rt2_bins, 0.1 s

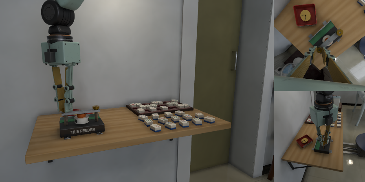R 705 671 116, 0 0 -100, -76 -65 0, 25. Camera -105 684 312, 92 -36 -18, -36 -93 0

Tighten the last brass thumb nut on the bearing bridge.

0 128 128 128 128 128 97 227
